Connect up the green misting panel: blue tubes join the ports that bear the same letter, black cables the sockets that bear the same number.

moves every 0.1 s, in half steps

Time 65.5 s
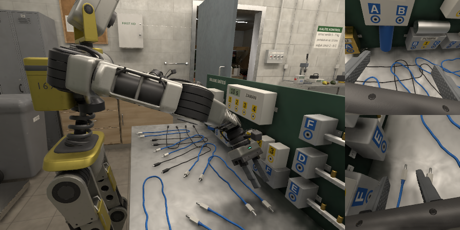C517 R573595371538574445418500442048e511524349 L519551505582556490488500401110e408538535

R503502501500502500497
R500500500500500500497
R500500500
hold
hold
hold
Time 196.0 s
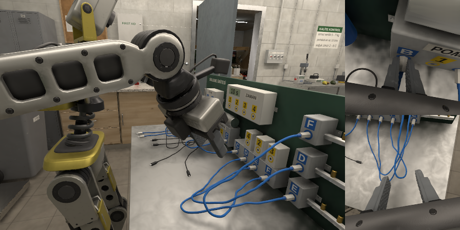C517 R520544333548580535560500420045e429513285 L561597483564575514522500402012e473525513

L517494506501500495500
L505498501501498497500e499492503
L496500498500500500500
L494502497
L494502497498500501500
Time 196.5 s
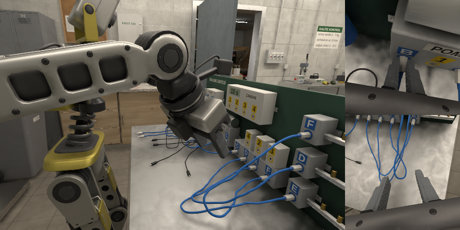C517 R521544333547581535560500420045e430514285 L561597483565575514521500402012e473524514

hold
hold
L500500500500500500500
hold
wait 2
L495500499500500500510
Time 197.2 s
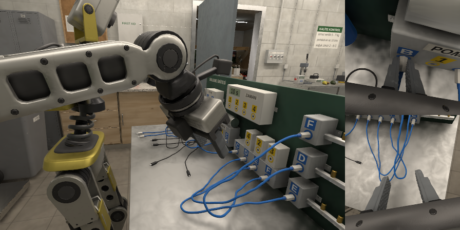C517 R521544333547581535560500420045e429514285 L561597483565575514521500402012e473524514

L495502499501500502512
L496500500
L500496500500500500506
L495488499
L486478496499500498500
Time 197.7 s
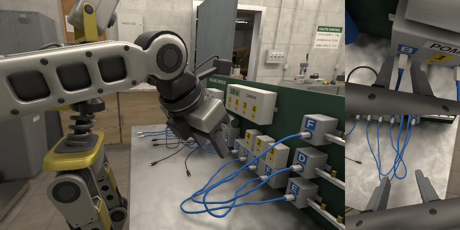C517 R521544333547581535560500420045e429514285 L559595483564575514521500402030e472523514

L476462495499504498500
L471446493500510500500
L474428492500524500500
L481416490500536500504e468438541
L487404489500548500500
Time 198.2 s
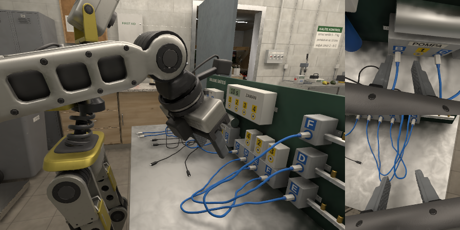C517 R520544333547581535560500420045e429514285 L553577481566575500501500400034e466513523

L491398489501556502500
L494398490501558502500
L494400490500556500500
L491402492500556500500
L485404490500558500503
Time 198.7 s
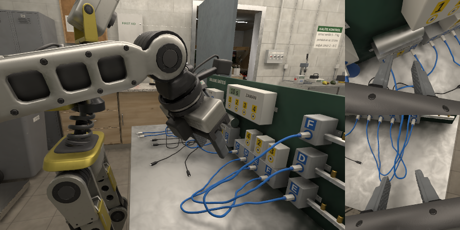C517 R520544333547581535560500420045e429514285 L551550478558575468452500412034e457499530

L467418487498560501500
L445438485498562501500
L420464485499562498500
L400482486499562498500
L386496486500562500500
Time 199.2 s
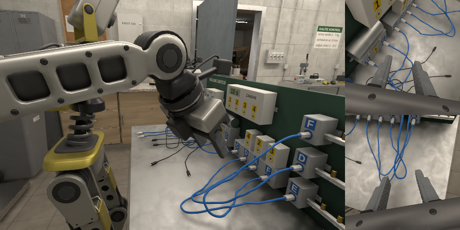C517 R520544333547581535560500420045e430514285 L531538475533574442413500451037e449501534

L382500487501562502500e458508519
L382504487501562502503e459502517
L380504488500562500500
L384508490500562500500
L389512492501562502500
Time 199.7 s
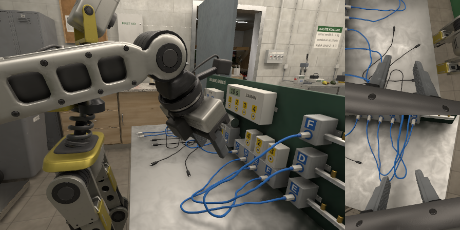C517 R520544333547581536560500420045e430515285 L501539471497575433400501505040e438503539

L406532493501562502500
L429556497501562502500
L453580502499562503503
L472596504501560502500e554522481
L482606505501560502500
